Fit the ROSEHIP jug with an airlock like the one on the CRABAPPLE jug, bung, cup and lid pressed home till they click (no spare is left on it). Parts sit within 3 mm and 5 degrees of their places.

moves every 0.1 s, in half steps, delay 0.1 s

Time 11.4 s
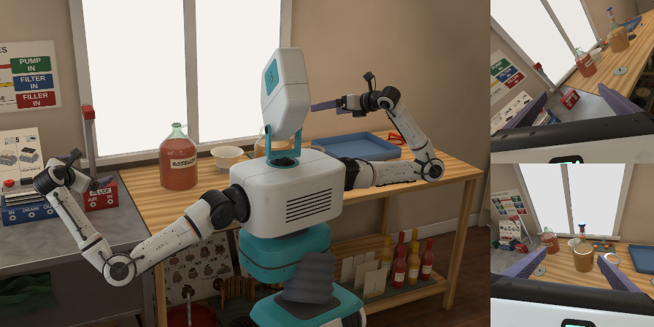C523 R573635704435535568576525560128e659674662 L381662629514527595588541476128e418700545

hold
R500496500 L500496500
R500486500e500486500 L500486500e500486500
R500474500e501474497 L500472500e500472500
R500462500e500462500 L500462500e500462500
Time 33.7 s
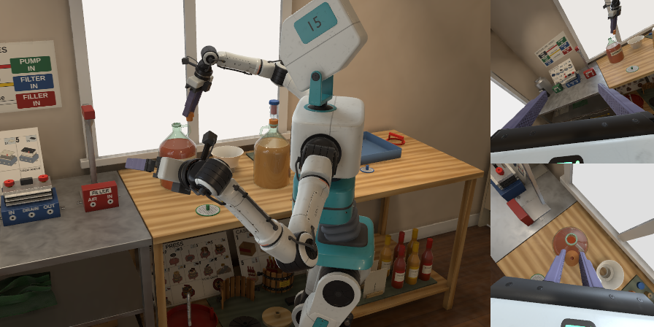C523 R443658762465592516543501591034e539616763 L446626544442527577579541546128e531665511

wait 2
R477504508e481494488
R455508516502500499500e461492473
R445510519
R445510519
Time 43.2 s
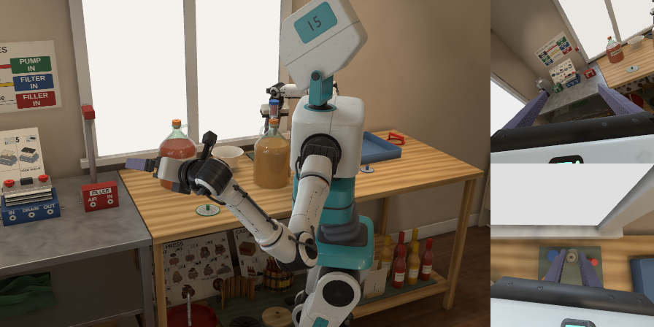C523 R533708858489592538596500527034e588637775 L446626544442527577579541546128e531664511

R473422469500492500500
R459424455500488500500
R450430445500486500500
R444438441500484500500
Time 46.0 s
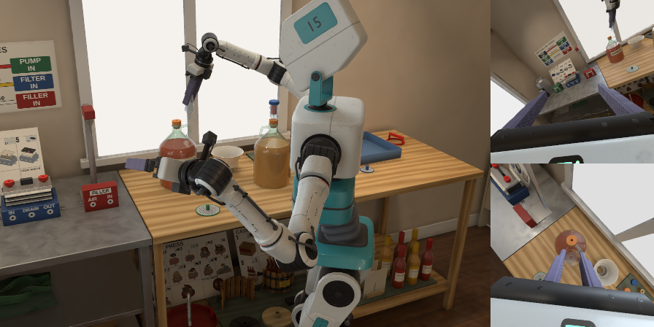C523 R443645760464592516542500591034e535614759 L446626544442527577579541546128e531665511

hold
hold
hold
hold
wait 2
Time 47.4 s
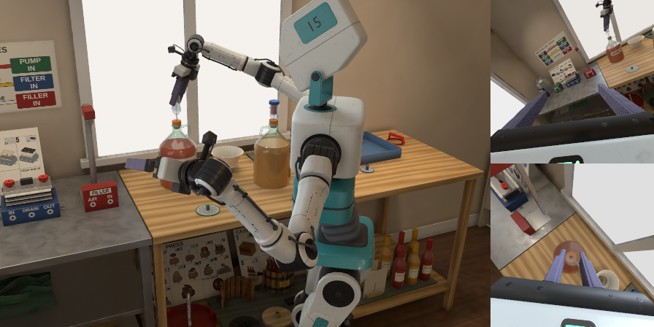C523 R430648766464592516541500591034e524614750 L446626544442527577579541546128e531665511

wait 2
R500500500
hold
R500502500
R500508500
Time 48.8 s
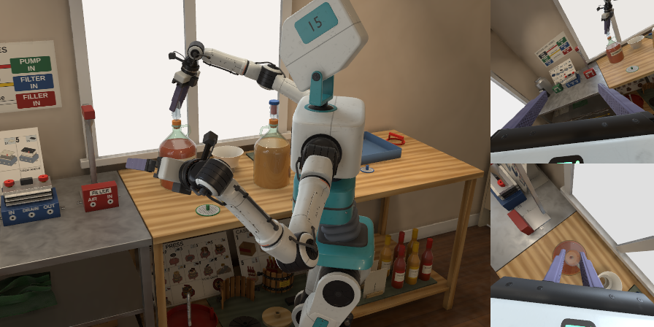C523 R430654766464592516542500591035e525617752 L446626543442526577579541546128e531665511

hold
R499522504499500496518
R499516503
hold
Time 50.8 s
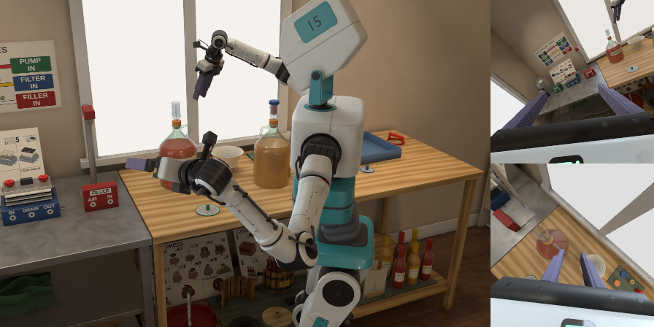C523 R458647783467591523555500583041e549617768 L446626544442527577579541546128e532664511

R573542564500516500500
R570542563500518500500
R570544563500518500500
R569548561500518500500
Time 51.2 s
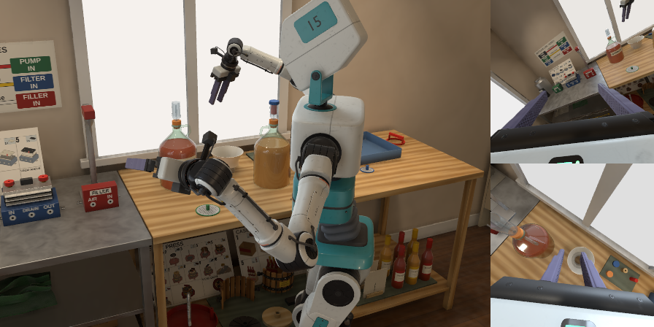C523 R472655795469591527565500576041e560623773 L446626544442527577579541546128e532664511

R569550561501520502500
R569550561503520501500
R569552559502520499500
R568554557500520500500
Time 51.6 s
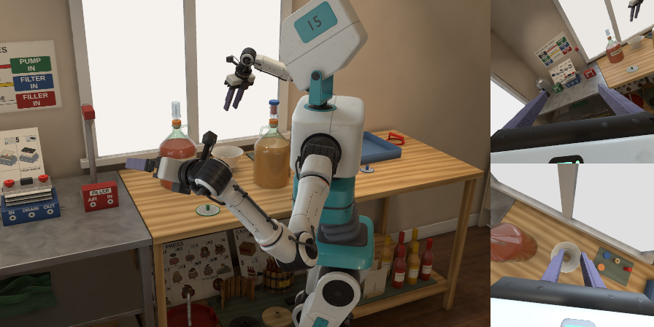C523 R488666809472591532575500566041e575629776 L446626544442527577579541546128e531664511

R567554559503520501500
R569554559503520501500
R568554557503520501500
R566554558500520500500
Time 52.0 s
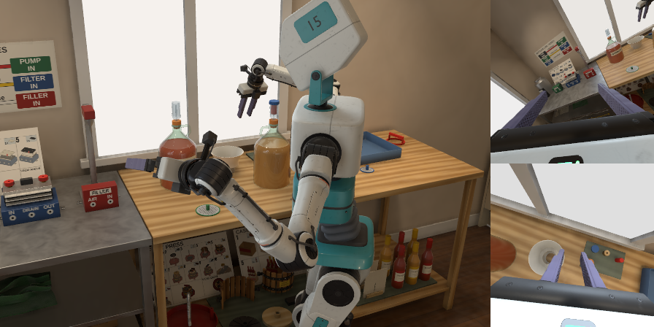C523 R503679822477590537585500553041e587634775 L446626544442527577579541546128e532664511

R568554557500520500500
R568554557503520501500
R568554557503518501500e532512489
R568556557502518499500e526512491
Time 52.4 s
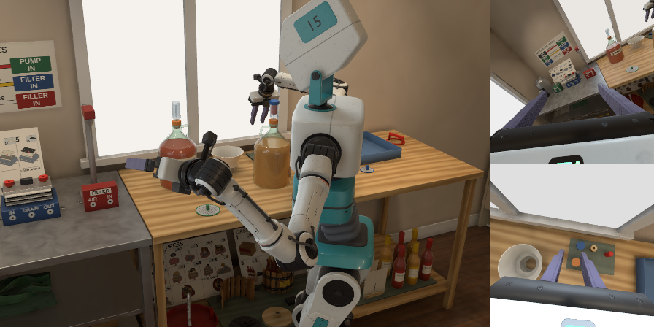C523 R518691835482590541592500539041e596636774 L446626544442527577579541546128e531664511

R568554555503518501500e520510491
R568552555503516501500e519506494
R570552556503516501500e513504495
R570552556502516499500
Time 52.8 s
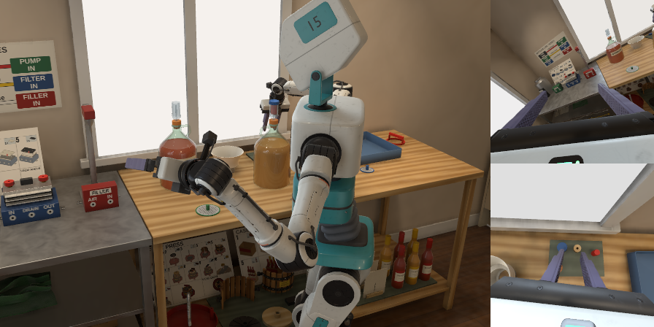C523 R535705849488589544597500525041e601639772 L446626544442527577579541546128e531664511

R569548554502514499500
R566544551502512499500
R555536544502508499500
R539524533502506499500
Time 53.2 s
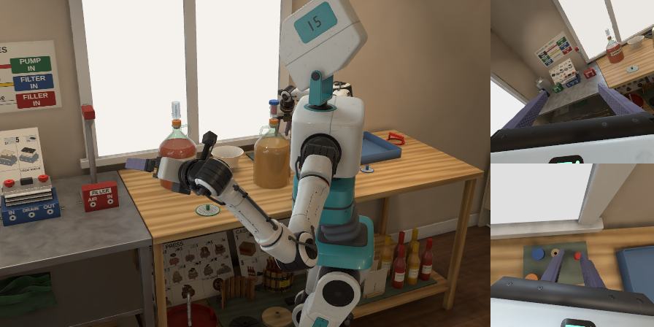C523 R550715861492589546599500517041e600639772 L446626544442527577579541546128e532664511

R518512517
hold
hold
hold
hold
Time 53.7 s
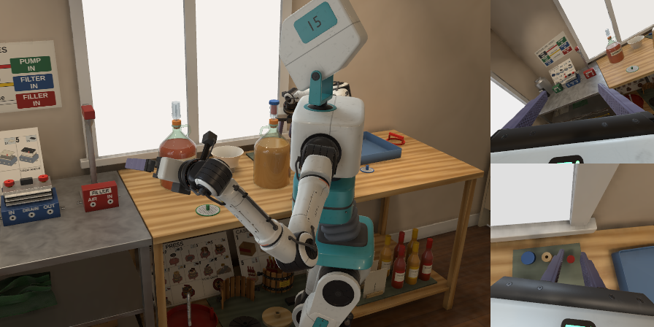C523 R552716863493588546599500515041e600638773 L446626544442527577579541546128e532664511

hold
R500516500501500502500
R500530500
R498536501
R498536501
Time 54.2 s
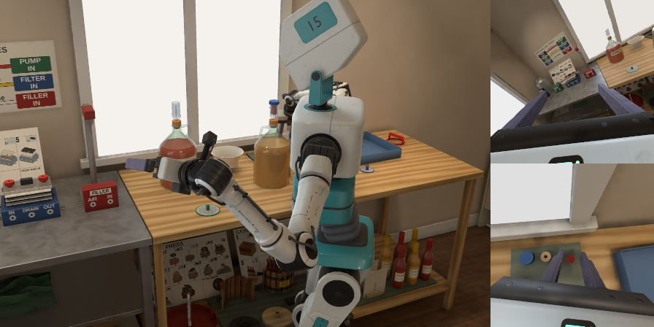C523 R552720863493588547599500515041e599638773 L446626544442527577579541546128e531664511

R500534500
R500530500
R500518500
hold
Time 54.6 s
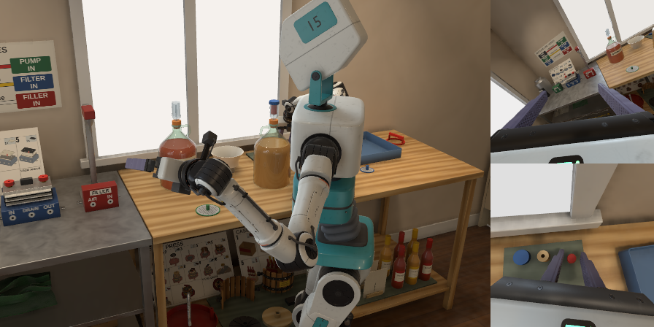C523 R552727863493588547599500515041e595638774 L446626544442527577579541546128e531664511

hold
hold
R500500500500500500479
hold
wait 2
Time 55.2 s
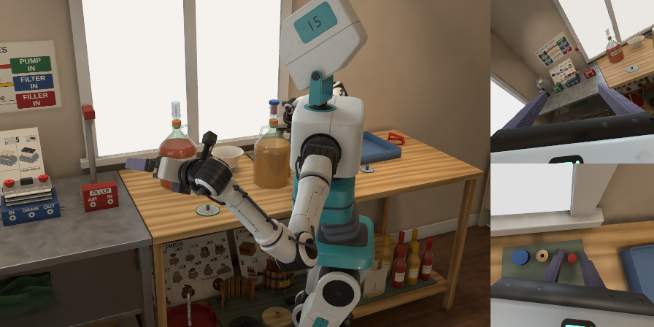C523 R552728863493588547599500515041e595638774 L446626544442527577579541546128e531664511

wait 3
R500500500500500500495
hold
hold
R499474498
R494448496500498500500
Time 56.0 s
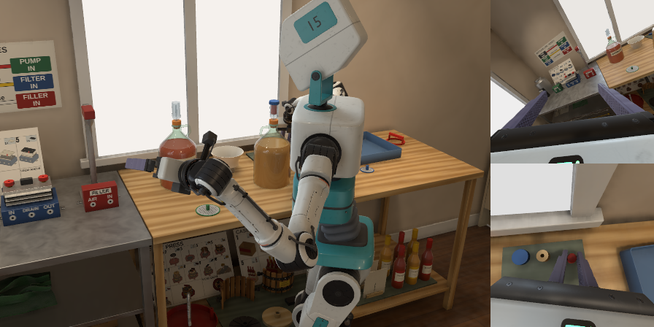C523 R552727863493588547599500515023e596638773 L446626544442527577579541546128e532664511

R482430483498494501500
R467422471498490501500e530508490
R457422462500488500500
R449428456500488500500
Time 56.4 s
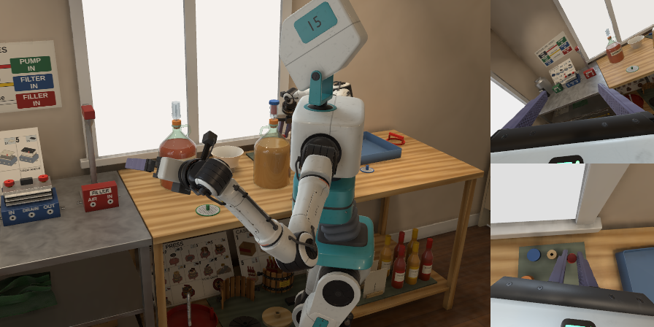C523 R548713859490588546598501519023e602639772 L446626544442527577579541546128e532665511

R443434450499486498500
R439438447499484498500
R439440447500484500500
R437442446498484501500
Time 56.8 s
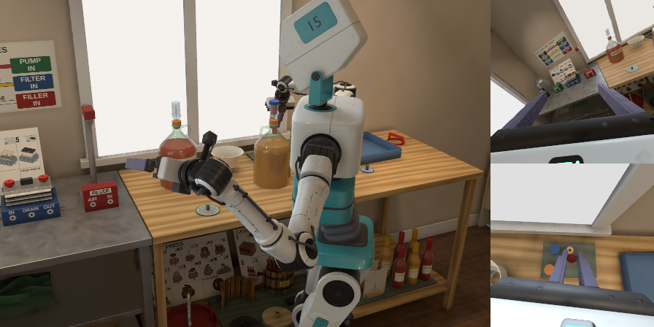C523 R536698849486588545595500530023e604639771 L446626544442527577579541546128e531664511

R434446442498482501500
R433448441500482500500
R433450441500482500500
R433452441498482501500
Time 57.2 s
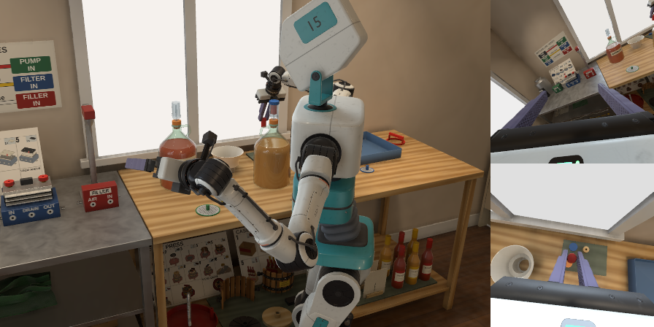C523 R521685836480588543591500542023e601638772 L446626544442527577579541546128e531664511

R433454441498480501500
R432456439500480500500
R431456439500480500500
R430458437500480500500
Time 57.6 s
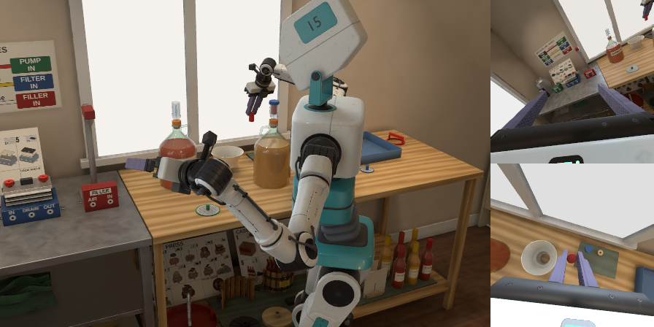C523 R507674822473588539583501555023e594636774 L446626544442527577579541546128e531664511

R430460437500482500500
R430460437500482500500
R430460437500480500500e446476502
R430460437498480501500e442472499
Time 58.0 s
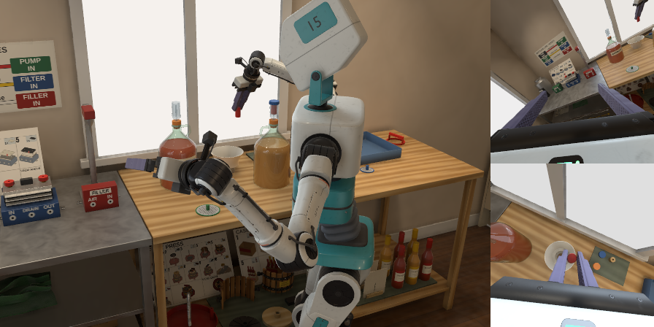C523 R491665808468588535574500567023e582633776 L446626544442527577579541546128e531664511

R429462436498482501500e444472496
R432462437500482500500
R432462437500482500500
R429462436501482502500
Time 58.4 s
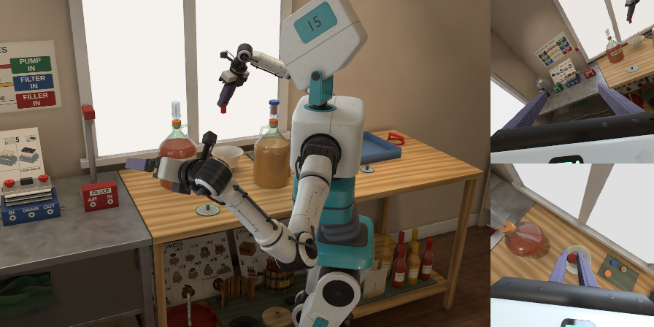C523 R473655792463588529562500578023e565625774 L446626544442527577579541546128e531664511

R429462436501484502500
R432460437500484500500
R432458439500484500500
R432458439501486502500
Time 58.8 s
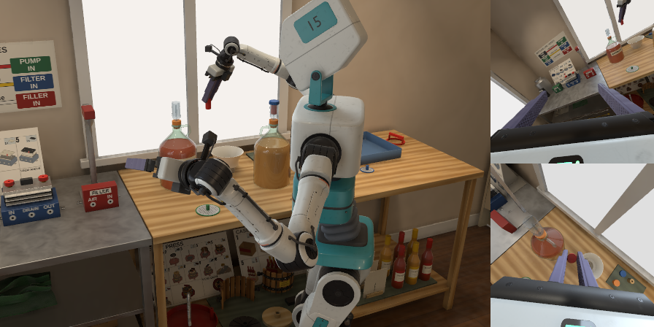C523 R460648779460588525553500585023e554620771 L446626544442527577579541546128e532664511

R433458441501488502500
R438458443501488502500
R450464454501490502500
R466472469
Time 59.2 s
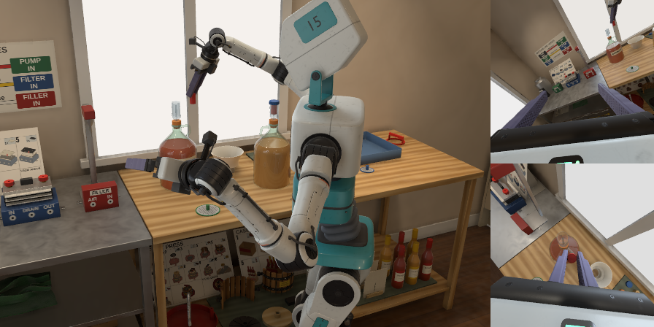C523 R445638765458588520544500590023e539614762 L446626544442527577579541546128e532664511

R482486485500498500500
hold
hold
hold
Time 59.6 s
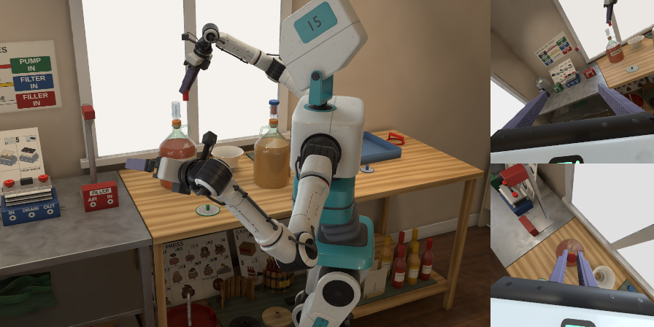C523 R440634761457588519542500591023e534611758 L446626544442527577579541546128e532664511

hold
hold
hold
R480502511
R460504520
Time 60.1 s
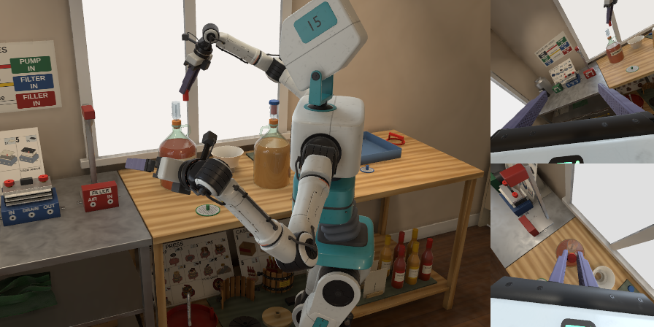C523 R440634762457588519542500591023e534611758 L446626544442527577579541546128e531664511

R450506521
R454506520
R473510514
R487516506
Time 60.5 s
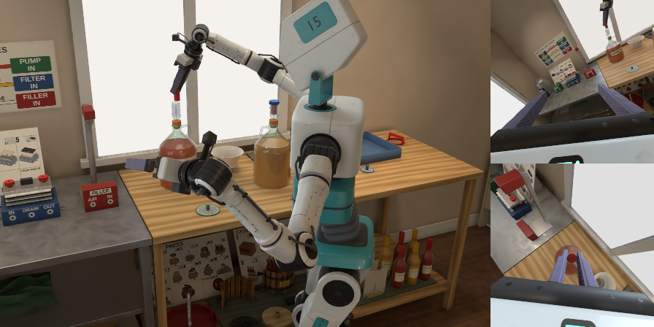C523 R430637766458589519542500591023e526610750 L446626543442527577579541546128e532664511

R497520503
R500524500501500502500
R500530500
R500530500
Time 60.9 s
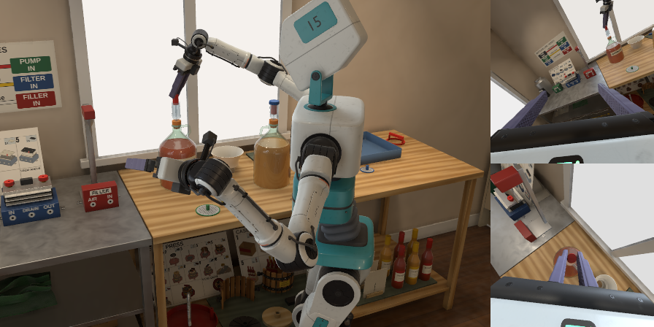C523 R429641766457588520542500591023e527612752 L446626544442527577579541546128e531664511

R500520500
hold
hold
hold
R500500500500500500518
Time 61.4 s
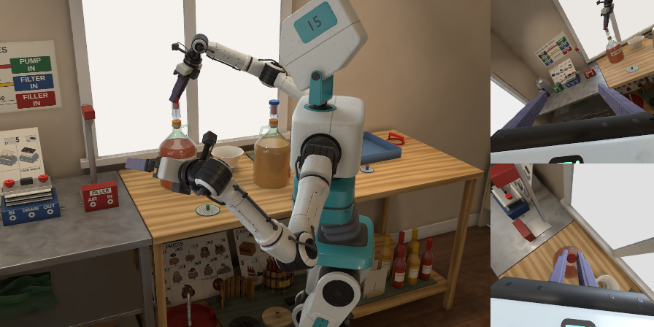C523 R429645766457588520542500591023e528615754 L446626544442527577579541546128e532664511

hold
hold
hold
hold
hold
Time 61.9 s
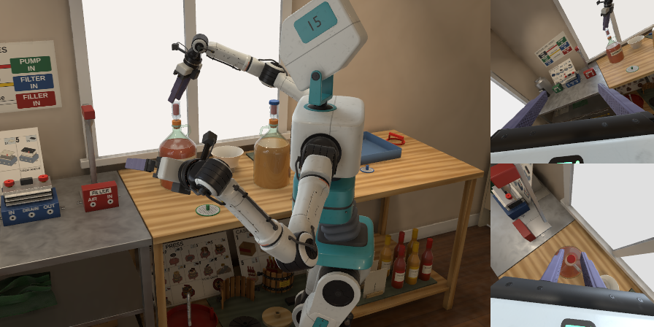C523 R429645766457588520542500591041e528615754 L446626544442527577579541546128e532664511

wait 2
R506474498
R513448500500500500515
R530440513500504500500
R549448532499508498500
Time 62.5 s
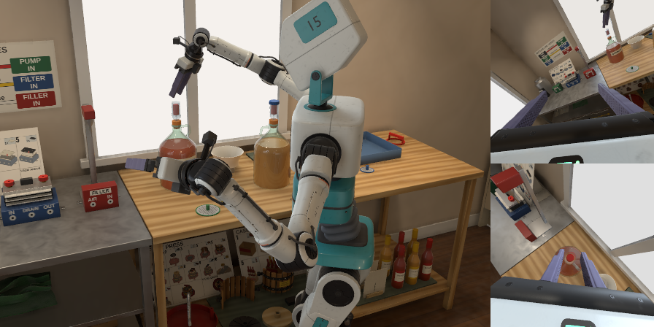C523 R432637767457588520542500591041e528612753 L446626543442527577579541546128e531664511

R563474554499510498500
R571502571499512498500e557506544
R573522576499514498500e565518547
R572532573499516498500e562524544
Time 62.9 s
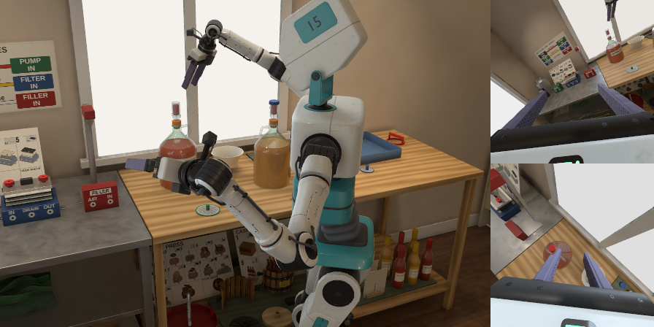C523 R448634782460588524551500586056e540612762 L446626544442527577579541546128e531665511

R569538571499516498500
R566542570499516498500
R566548570499516498500
R566550568497518499500
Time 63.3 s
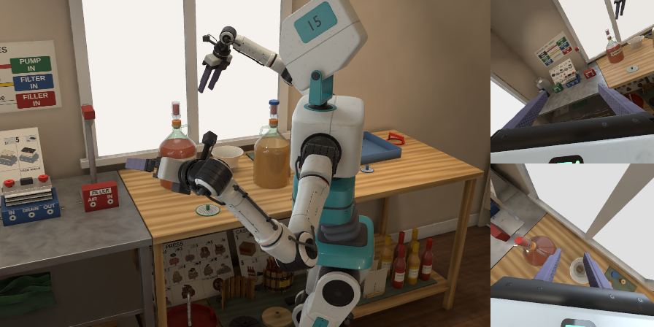C523 R461642796463589528560500580056e550617769 L446626544442527577579541546128e532664511

R564552565497518499500
R562556563499518498500
R562560563499518498500
R562562563499518498500
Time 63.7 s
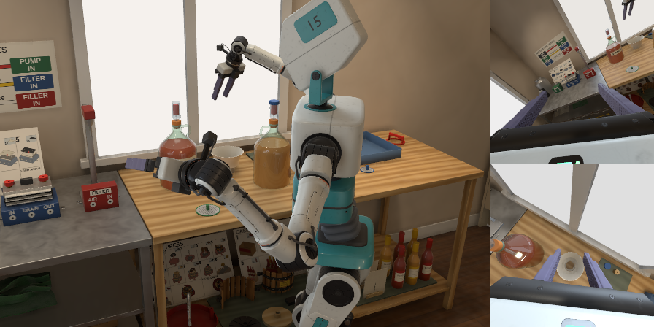C523 R475654810468589532571500571056e563624774 L446626544442527577579541546128e532664511

R559564562499520498500
R558566558497520499500
R557568556497518499500
R557568556499518498500
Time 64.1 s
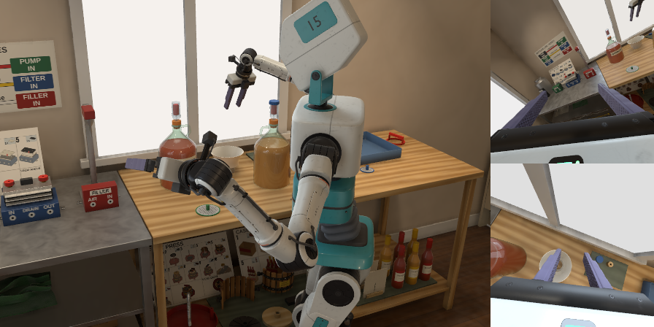C523 R490671826475590535581500558056e575631776 L446626544442527577579541546128e532664511

R555572555500518500500
R552574554500516500500
R552574552499516498500
R551576550499516498500
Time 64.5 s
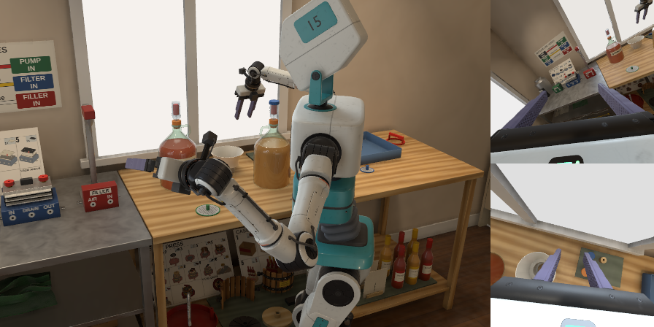C523 R501685837479590537588500548056e580634776 L446626544442527577579541546128e532664511

R550580548500516500500
R550580546500514500500
R547580545500512500500
R542576543500510500500
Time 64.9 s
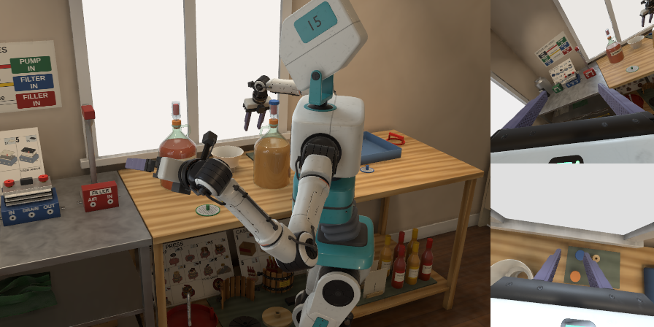C523 R513706849485591539593500537056e582637776 L446626544442527577579541546128e532664511

R533562533500508500500
R522544522500506500500
R512522511
hold
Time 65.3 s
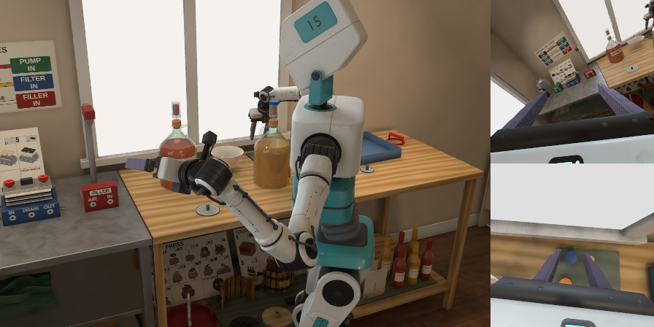C523 R519716854487591539595500532056e580638776 L446626544442527577579541546128e532664511

hold
hold
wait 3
R498526501
R499552503
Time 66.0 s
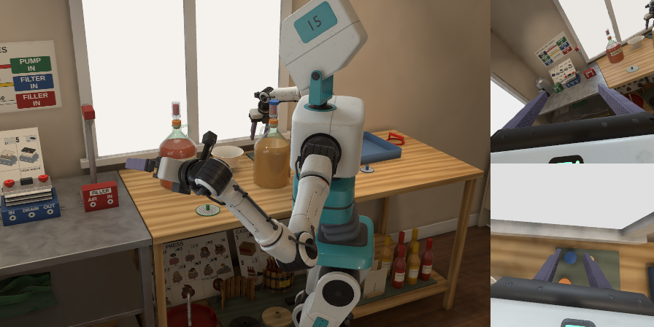C523 R519717854486591539595500532056e579639776 L446626544442527577579541546128e532664511

R498566501
R500566500e473514501
R500554500e478510497
R498536501e484510497
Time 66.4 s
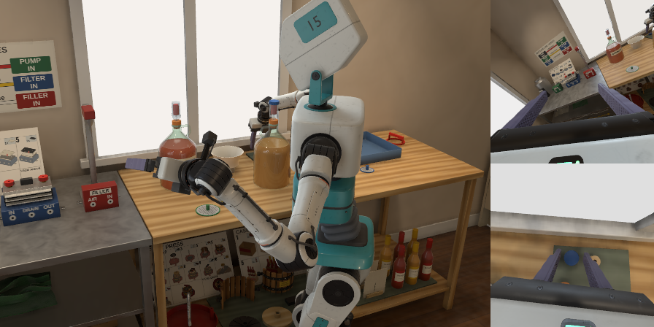C523 R519730854487591539595500532056e575641776 L446626544442527577579541546128e531664511

R500520500
R500506500
hold
hold
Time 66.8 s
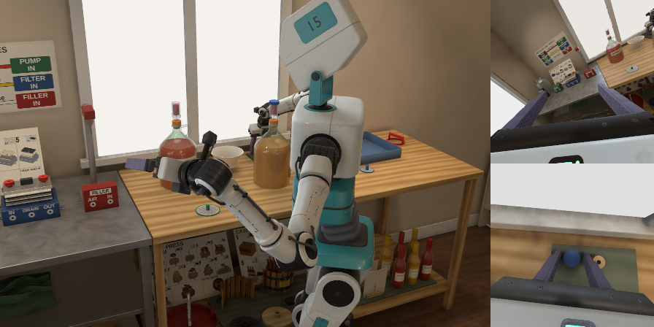C523 R519735854487591539595500532056e572643775 L446626544442527577579541546128e531664511

R500500500500502500473
hold
hold
hold
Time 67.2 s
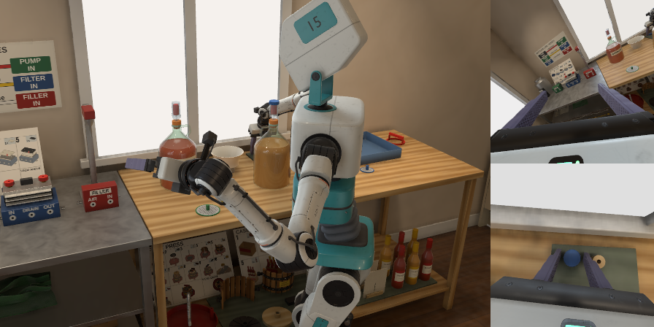C523 R519735854487591539595500532056e572643775 L446626544442527577579541546128e531664511

hold
hold
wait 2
R500474500500498500500
R497446497
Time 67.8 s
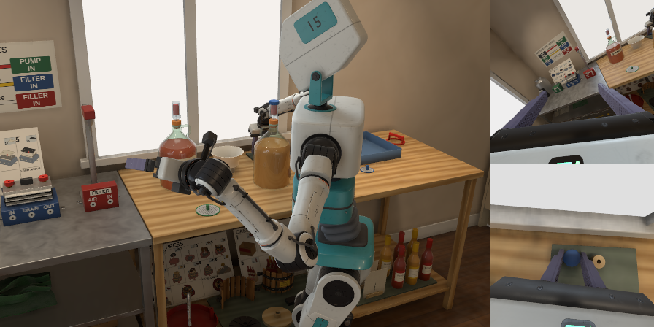C523 R518732854487591540595500532041e573642776 L446626544442527577579541546128e531665511

R488424485498494501500
R478414472500490500500
R471412464500490500500
R464416457500488500500
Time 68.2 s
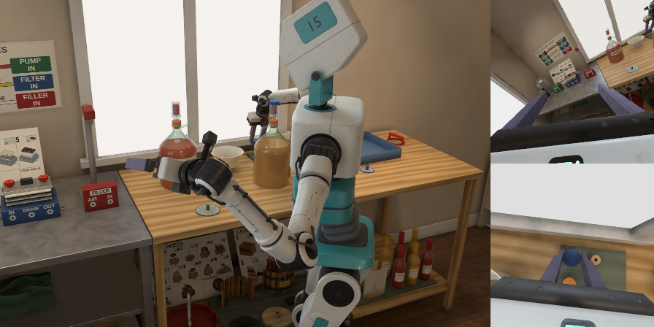C523 R514714849484591539592500538041e582638776 L446626544442527577579541546128e531665511

R460420452500486500500
R457422449498486501500
R455424448498484501500
R454426446499482498500
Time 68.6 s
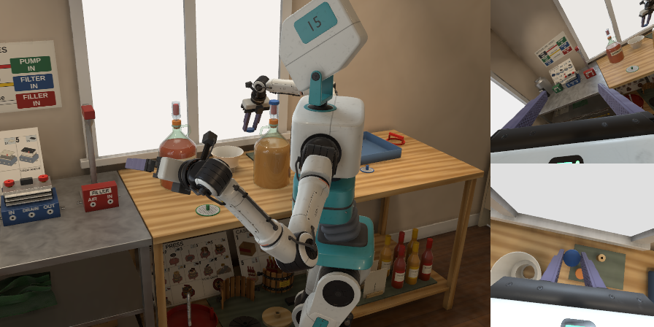C523 R506698839480591537588501547041e584636776 L446626544442527577579541546128e531665511

R453428444499482498500
R453430442498484501500
R453432442498484501500
R450432441500482500500
